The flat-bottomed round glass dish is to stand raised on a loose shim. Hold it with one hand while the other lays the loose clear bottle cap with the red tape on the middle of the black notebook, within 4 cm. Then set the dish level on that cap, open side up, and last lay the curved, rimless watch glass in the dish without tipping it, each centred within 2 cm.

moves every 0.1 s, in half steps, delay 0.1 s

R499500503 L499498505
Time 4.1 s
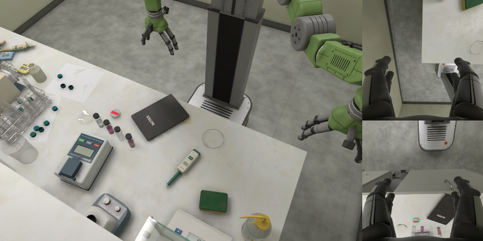C557 R466687472500600500588500453126t518426647i518574647m482574647r482426647e496653538 L596657332500600500412500547126t518574647i518426647m482426647r482574647e589622404

R495498499t500506500i500494500m500494500r500506500 L494498506500502500500
R490494490498500501500t500512500i500489500m500489500r500511500 L485498511498504501500
R485492486t500511500i500489500m500489500r500511500 L478498517498504501500
R484492484498500501500t500509499i500490499m500490499r500510499 L475498521499506503500
R471488468495502503500t500506500i500489500m500489500r500511500 L457502529498510504500
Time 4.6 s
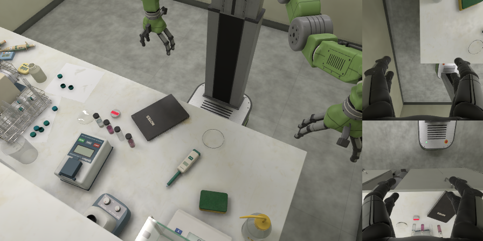C557 R464686470500600500588500453109t518438647i518562647m482562647r482438647e495651536 L593657333499600500413500550126t518574647i518426647m482426647r482574647e588623405

R455480445493502504500t500505500i500496500m500496500r500504500 L433504540497516506500e470510540
R442474430493502504500t500505500i500495500m500495500r500505500 L415502553497522506500e464508550
R438470423491502505500t500500501i500498500m500498500r500502500 L407498567497524506500e461506566
R437468421490502506500t500507501i500481500m500481500r500519500e453500418 L405490584497524506500e461500582
R435466422490502506500t500499500i500498500m500498500r500502500 L408482601499524505500e464486590
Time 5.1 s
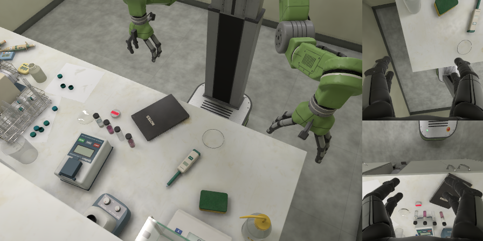C557 R451681452496600494587501451093t518444647i518553647m482553647r482447647e487649520 L573662337492599494423498564126t518574647i518426647m482426647r482574647e580630410

R436464424490502506500t500502499i500499500m500499500r500501500 L400478615503528505500e459472594
R438464423490502506500t500500499i500507500m500507500r500493500e453478426 L376478630507534505500e450464602
R438466423490504506500e456470431 L355478642509540504500e442458609
R435468422490504506500t500501500e454470432 L358476643515540498500e443436602
R435468422490502506500 L353474641519544496500e442424595
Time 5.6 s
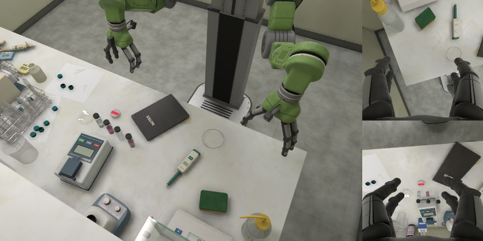C557 R433672430492599487586500449088t518447647i518551647m482551647r482449647e475645500 L554664345482596480433503574126t518574647i518426647m482426647r482574647e574646420

R437468421490502506500 L360478637521544493500e443416586
R439468424490502506500 L375476624524540489500e447404572
R441470428490502506500 L412476596525530483500e460392551
R453474442491502505500 L446474567526522481500e472380536
R469480458493502504500 L469478555525518479500e481378531
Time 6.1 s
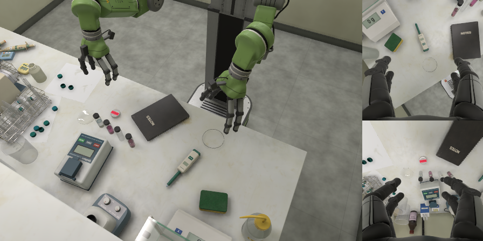C557 R416665408488597481585500447088t518448647i518552647m482552647r482448647e462635482 L520665366469592478456506590126t518574647i518426647m482426647r482574647e562657434

R486488476495500503500 L492478542e491378528
R498494492 L509476532525506479500e499378523
Le500376521
Le500376521
L510476529e499376523
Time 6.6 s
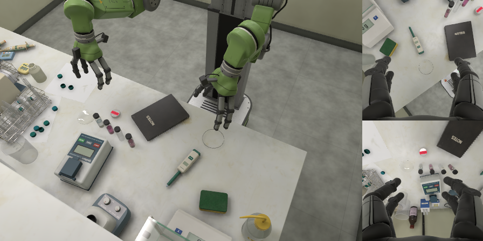C557 R413663403487597478585500447088t518448647i518552647m482552647r482448647e459632478 L516665369468592480460506592126t518574647i518426647m482426647r482574647e559658435

Le499376523
Le499378523
Le499378523
L510476529e499378523
Le499378523
R503496505 Le499378523
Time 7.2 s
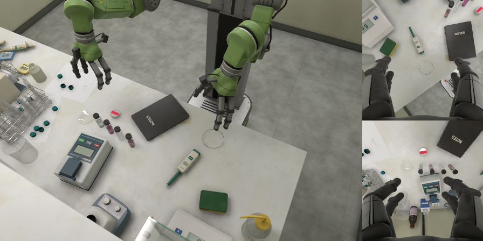C557 R413663403486597478585500447088t518448647i518552647m482552647r482448647e459632478 L516665368468592480460506592126t518574647i518426647m482426647r482574647e559657435

R503496505 Le499378523
Le499378523
Le499378523
Le499378523
Le499378523
R502498503 Le499378523
Le499378523
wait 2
Le499378523
Le499378523
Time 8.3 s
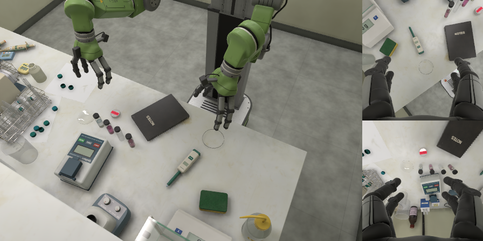C557 R413662404486597478585500447088t518448647i518552647m482552647r482448647e460632478 L516665368468592480460506592126t518574647i518426647m482426647r482574647e559657435

Le499378523
Le499378523
Le499378523
Le499378523
Le499378523
Le499378523
Le499378523
Le499378523
Le499378523
Le499378523
Le499378523
Le499378523
Le499378523
Le499378523
Le499378523
Le499378523
Le499378523
Le499378523
L502496503500500500500
hold
L502498503500502500500
L502500503495512496500
R502500503 L504504502489524493500
R502506503 L505510504484538488500
R502510503 L506516506480550486500
R504514502 L506520506478558482500
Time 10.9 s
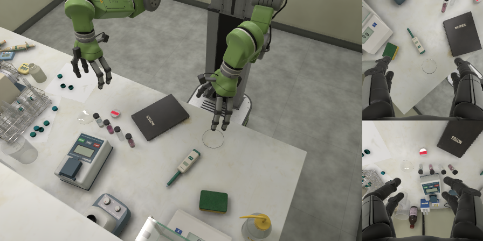C557 R413663404486597478585500447088t518448647i518552647m482552647r482448647e460632478 L516667368469593479477514596126t518574647i518426647m482426647r482574647e559658436

R504516502 L506520506477562481500
R503518501 L506522506477562481500
R501520502 L505520504479562480500
R502524503 L505520504479562480500
R502526503 L505518504479562480500
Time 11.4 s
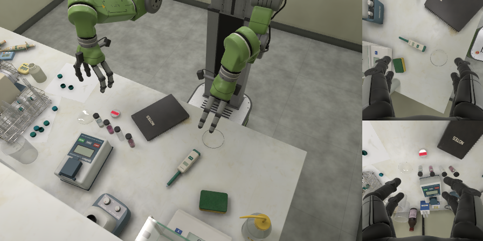C557 R414668404487597478585500447088t518448647i518552647m482552647r482448647e460635479 L518673369473593477536532587126t518574647i518426647m482426647r482574647e560661440

R504528502 L505516504481562479500
R504528502 L505516504481562479500
R504528502 L505516504481562479500
R504526502 L505514504481562479500
R502522503 L504514502483562478500
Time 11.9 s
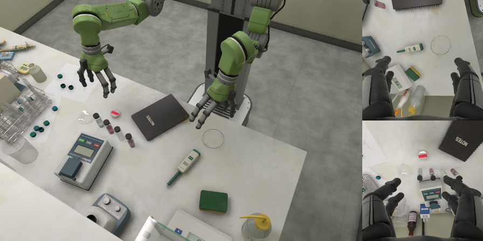C557 R414676404487597478585500447088t518448647i518552647m482552647r482448647e461639480 L519678370477594474583533544126t518574647i518426647m482426647r482574647e560663443

R502518503 L504514502483562478500
R502516503 L502512503484562477500
R504514502 L503508505484562477500
R504512502 L504506502484558477500
R502510503 L504504502485554478500
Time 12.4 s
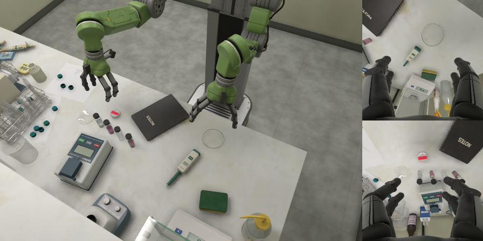C557 R414682404486597478585500447088t518448647i518552647m482552647r482448647e462642481 L519682370481594472598515485126t518574647i518426647m482426647r482574647e560665446

R501506502 L502504503491540484500
R501504502 L502502503494526490500
L501500502497514495500
R502500503
hold
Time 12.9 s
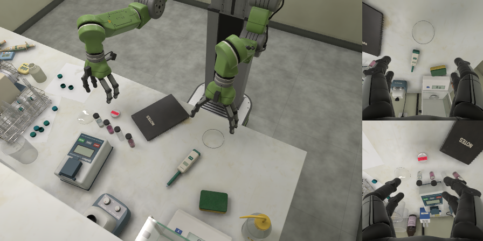C557 R414684404486597478585500447088t518448647i518552647m482552647r482448647e462643481 L519683370484594470588500453126t518574647i518426647m482426647r482574647e560665447

hold
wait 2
R501500502 L502500503
R501502502 L503500505
hold
hold
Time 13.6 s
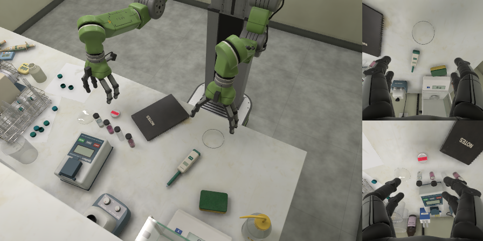C557 R414684404487597478585500447088t518448647i518552647m482552647r482448647e462643482 L520684370484594470588500453126t518574647i518426647m482426647r482574647e560666447

hold
R501504502 L501504502
R501516502e499516498 L501516502e499516498
R501530502e499532498 L502530503e498534497
R502544503e499544498 L501544502e499544498
R501552502e500546500 L500552500e501544502
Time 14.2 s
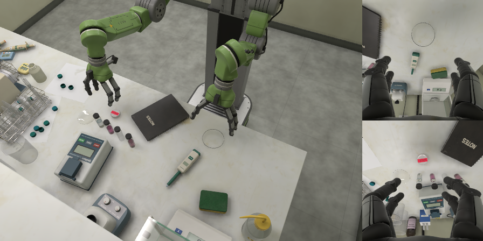C557 R414690404486597478585500447088t518448647i518552647m482552647r482448647e462647482 L520689370484594470588500453126t518574647i518426647m482426647r482574647e560669447

R501550502e499544498 L501550502e501544502
R501544502e499542498 L502544503e500544500
R502542503e499542498 L502540503e499542498
R502538503e499540498 L501538502e498540497
R501536502e498540497 L501538502e498540497
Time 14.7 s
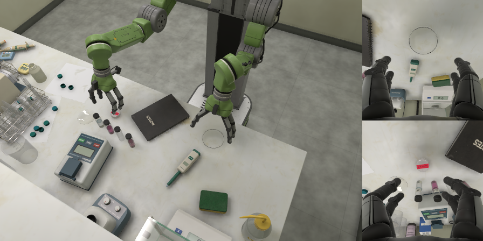C557 R414703404486597478585500447088t518448647i518552647m482552647r482448647e462660482 L520702370484594470588500453126t518574647i518426647m482426647r482574647e561682448

R501540502e498542497 L501540502e498542497
R501538502e499540498 L501536502e497542495
R501524502e498532497 L501524502e496534493
R502508503
hold
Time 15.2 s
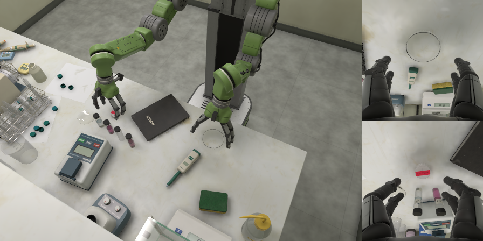C557 R414712404486597478585500447088t518448647i518552647m482552647r482448647e462671482 L520711370484594470588500453126t518574647i518426647m482426647r482574647e560693447

hold
L502502503
hold
R500502500t500504500i500499500m500499500r500501500 L501502502t500497500i500503500m500503500r500497500
R502514499t500510500i500493500m500493500r500507500 L501514502t500492500i500508500m500508500r500491500
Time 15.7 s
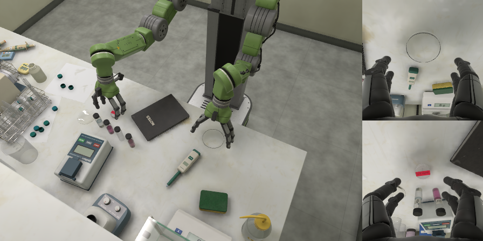C557 R414712404486597478585500447088t518448647i518552647m482552647r482448647e462671482 L520711370484594470588500453126t518574647i518426647m482426647r482574647e560693447

R503528501t500513500i500489500m500489500r500511500 L502528503t500488500i500512500m500512500r500488500
R503536501i500489500m500489500r500511500 L504538502t500489500i500511500m500511500r500489500
R503536501498498501500i500489500m500489500r500511500 L504538502t500492500i500511500m500511500r500489500
R502528503t500503500i500488500m500488500r500512500 L501528502t500494500i500511500m500511500r500489500
R502516503t500507500i500488500m500488500r500512500 L501518502t500495500i500511500m500511500r500489500
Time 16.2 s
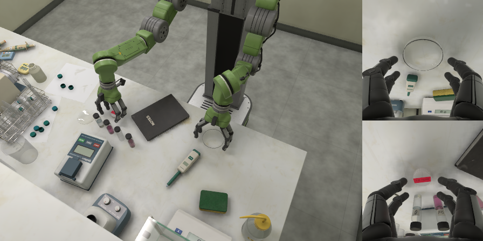C557 R415720403487597478585500448061t518461647i518538647m482538647r482462647e463674482 L520719370484594470588500453100t518559647i518442647m482442647r482557647e562695450

R501506502t500512500i500488500m500488500r500512500 Lt500495500i500504500m500504500r500496500
Rt500512499i500494499m500494499r500506499 L501500502t500493500i500504500m500504500r500496500
Rt500502500i500496499m500496499r500504499 Lt500497500i500501500m500501500r500499500
Rt500504499i500490498m500490498r500510498 Lt500500501i500508500m500508500r500492500
Rt500508498i500483496m500484496r500516496 Lt500501500i500501500m500501500r500499500
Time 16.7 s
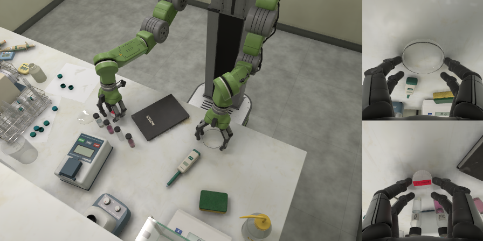C557 R415722403486597478585500448040t518471647i518527647m482526646r482474646e463675483 L520721370484594470588500453085t518551647i518450647m482450647r482549647e562696451

Rt500512497i500481495m500483495r500517495 L501496502t500498500
R501488502t500513496i500484495 L501488502t500494500i500506500m500505500r500495500
R501476502t500513497i500485496m500495499r500505499 L501476502t500488499i500515499m500514499r500486499
R502464503t500510498i500489497m500502501r500498501 L501460502t500486499i500520498m500519498r500481498
R502458503t500507499i500491498m500506503r500494503 L502452503t500490499i500515499m500510499r500490499
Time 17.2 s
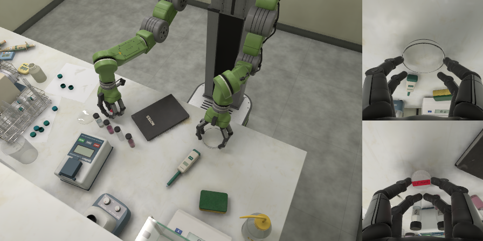C557 R415718403486597478585500448036t518472646i518524647m482508642r482492642e463674482 L520718370484594470588500453080t518549647i518453647m482461647r482539647e562695450

R501460502t500505499i500493498m500508503r500492503 L502456503t500493500i500511500m500499500r500501500
R501470502t500505499i500494499m500507502r500493502 L501468502t500495500i500508500m500492501r500508501
R501484502t500504499i500495499m500505501r500495501 L500484500t500497500i500506500m500491501r500509501
Ri500496499m500504501r500496501 L501494502t500498500i500504500m500493501r500507501
Rt500503499m500503501r500497501 Lt500498500i500503500m500495500r500506500
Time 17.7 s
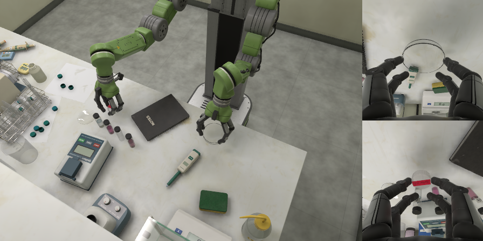C557 R415711403486597478585500448037t518471647i518525647m482517645r482483645e462671481 L520710370484594470588500453081t518550646i518453647m482461647r482539647e560693447

Lt500498500m500496500
Rt500505499i500493499m500499500r500501500 Lt500499500i500502500m500496500r500503500
Rt500507499i500491498m500496499r500504499 Lr500502500
R502496503t500508498i500490497m500495498r500505498 L501496502r500502500
R502494503t500506499i500491498m500497499r500503499 Li500501500
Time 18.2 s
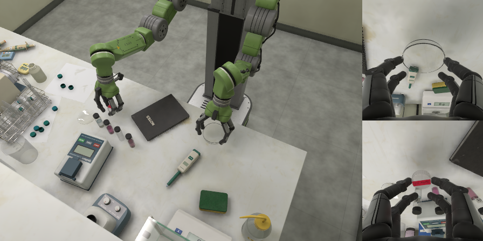C557 R415711403486597478585500448037t518472647i518525647m482517645r482483645e462671481 L520710370484594470588500453082t518551646i518452647m482455647r482544647e560693447

Rt500505499i500493498m500501500r500499500 L503496501t500499500m500499500
Rt500504499i500494499m500503501r500497501 Lr500501500
R501498502t500503499i500495499m500504501r500496501
Ri500496499
R510498501m500503501r500497501 L499498503m500499500r500501500
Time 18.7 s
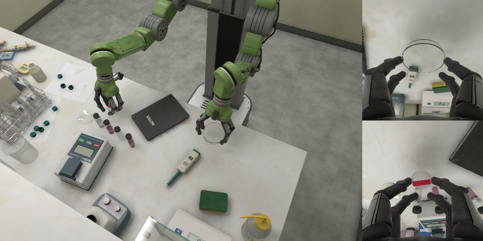C557 R415711404486597478585500448038t518471647i518525647m482518645r482482645e462671481 L520709370484594470588500453083t518551646i518452647m482454647r482545647e560693446

R528498500500496500500t500505499i500493498m500499500r500501500 L499498505
R551498496500490500500t500508498i500490497m500495499r500505499 L495496507498500501500
R577500493500486500500i500489497 L493496508497502502500
R593500493500482500500t500507499i500490498 L492498507
R601500491500480500500t500505499i500492498m500501500r500499500 L491498508497504502500
